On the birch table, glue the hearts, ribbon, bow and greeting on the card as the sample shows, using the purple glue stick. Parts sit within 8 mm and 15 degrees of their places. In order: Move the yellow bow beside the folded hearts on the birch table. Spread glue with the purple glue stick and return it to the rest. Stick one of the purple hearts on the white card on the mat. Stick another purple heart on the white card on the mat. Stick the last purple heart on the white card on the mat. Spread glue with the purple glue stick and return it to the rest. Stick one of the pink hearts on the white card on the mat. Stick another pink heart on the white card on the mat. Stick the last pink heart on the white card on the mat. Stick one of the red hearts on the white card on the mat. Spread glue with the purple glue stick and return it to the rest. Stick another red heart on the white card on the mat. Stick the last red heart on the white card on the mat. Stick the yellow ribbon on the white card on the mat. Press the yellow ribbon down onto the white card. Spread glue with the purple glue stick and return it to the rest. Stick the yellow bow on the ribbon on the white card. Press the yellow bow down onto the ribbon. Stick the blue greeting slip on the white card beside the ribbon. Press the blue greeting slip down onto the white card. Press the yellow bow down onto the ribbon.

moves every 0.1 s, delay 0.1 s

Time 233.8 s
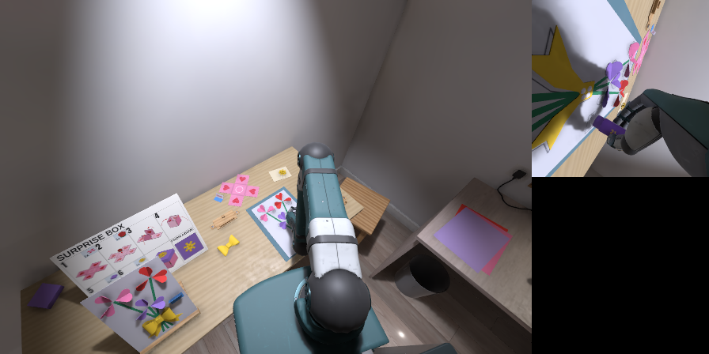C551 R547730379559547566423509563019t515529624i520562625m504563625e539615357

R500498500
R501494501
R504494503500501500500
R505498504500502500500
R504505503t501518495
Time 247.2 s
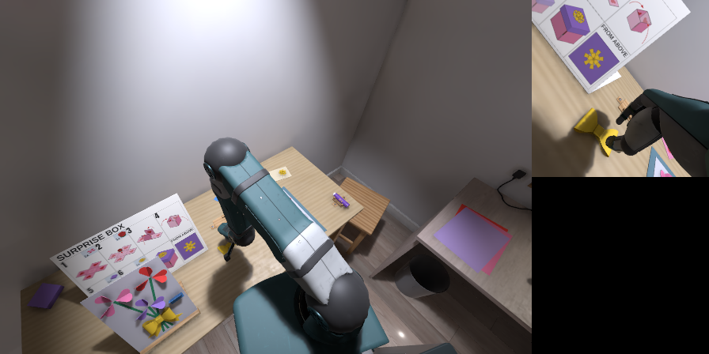C551 R465731347504600504427501568015t515526625i515568625m506544575e484589330

R495516496
R498512498500499500500
R500510499
R500507500500500500500
R500505500
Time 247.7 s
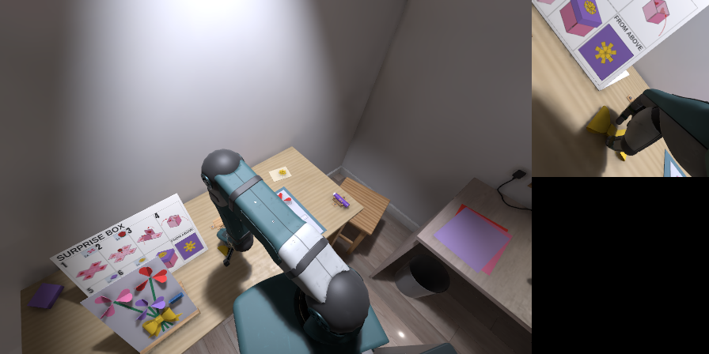C551 R463739345504600504426500567015t515526625i515568625m506544575e481598331

hold
hold
hold
Rt500506500i500495500
hold
Rt500506500i500494500
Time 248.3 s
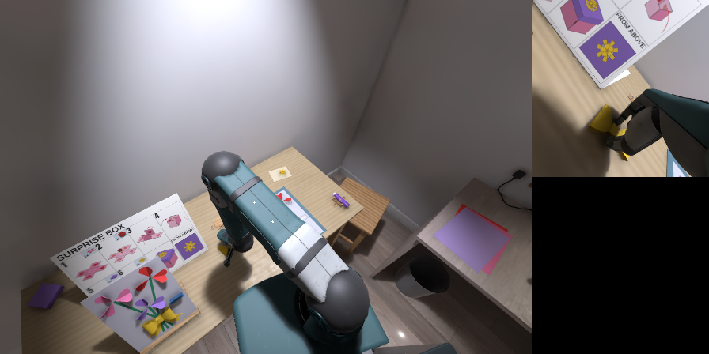C551 R463740345504600504426500567014t515527625i515568626m506544575e481599331

Rt500505500i500494500
Rt500502499i500497499
Rt500505498i501493498m500500498
Rt501509497i502490497m500500497
hold
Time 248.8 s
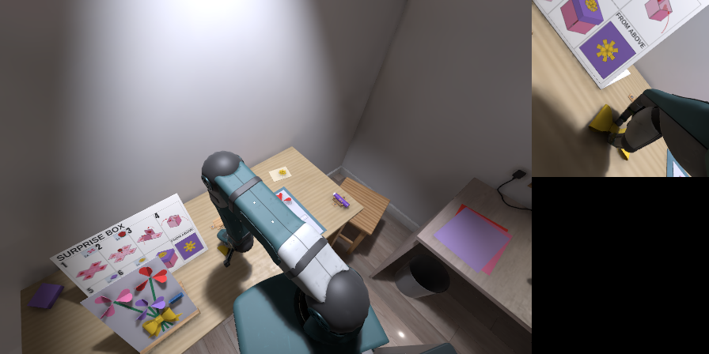C551 R463740345504600504426500567008t515531624i515563626m506544574e481599331

Rt501510497m500500497
Rm500500497
Rm500500497
Rt501509498m500500497
hold
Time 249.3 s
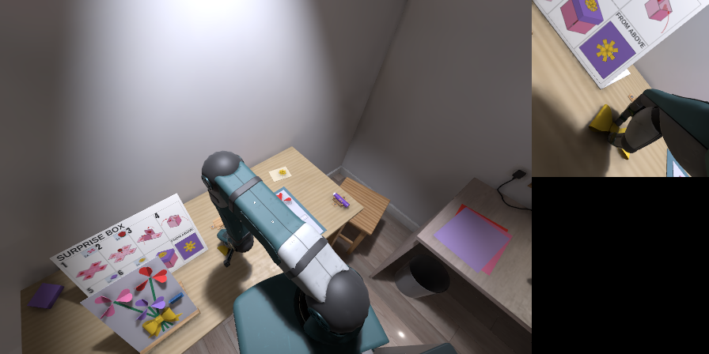C551 R463740345504600504426500567007t515532624i516563626m506544569e481599331

R500499500m500500497
R500497500
R500491500m500500497
R501484500
R507477500501500500500m500500497
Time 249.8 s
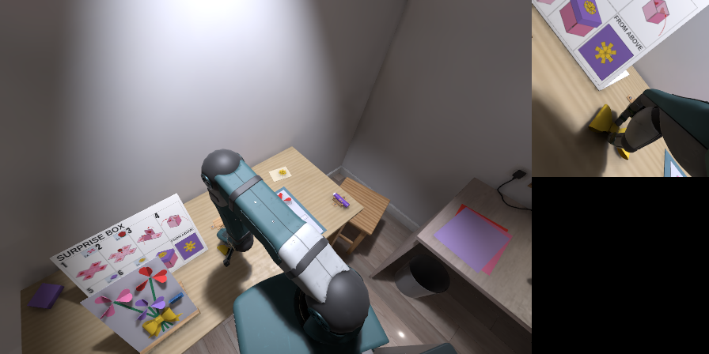C551 R463737345504600504426500567007t515532624i516563626m507544565e481597331

R516474501502500499500
R531479504504500498500
R546487508507501496500
R557494511509502495500
R563499511510503493500
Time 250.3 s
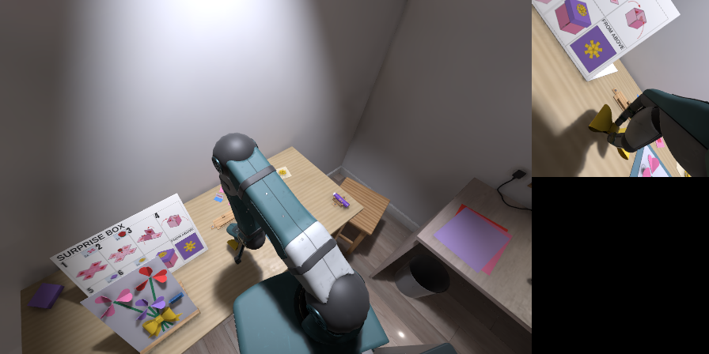C551 R478727347508599512426498568007t515532624i516563626m507544563e489588334

R566501512510504492500
R567501512510505491500
R567501513509506490500
R567502513509507489500
R564502512508507489500
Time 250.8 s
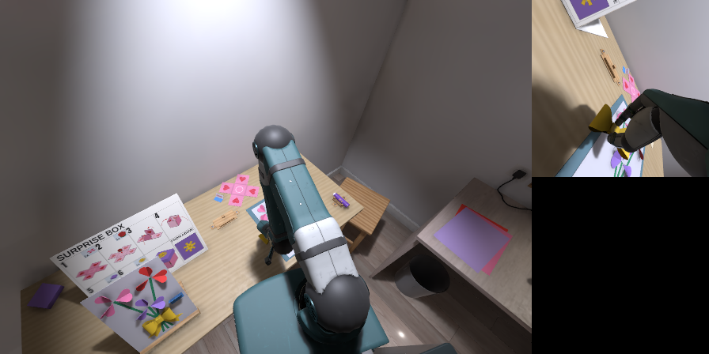C551 R512727354523593527432496573007t515532624i516563626m507544563e509594348

R560502512507507489500
R548501510505506491500
R534501507503504493500
R518500503
R507500501
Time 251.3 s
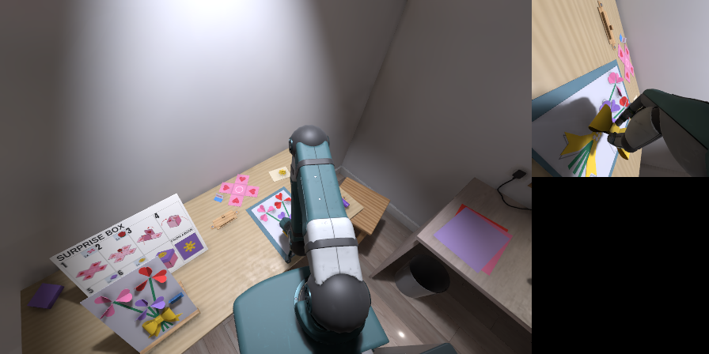C551 R535728359540586532439499579007t515532624i516563626m507544563e532598354

hold
hold
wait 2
R500501500
R500503500
R499507501
